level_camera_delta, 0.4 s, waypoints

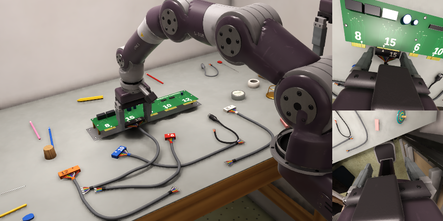R 403 313 849, 0 100 0, 95 0 32, 94. L -136 543 943, -7 99 13, 87 0 50, 78. Base. Camera 585, -3 48 88, 100 7 0

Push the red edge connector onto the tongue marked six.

R500500500 L501492499498500500500 B500500500
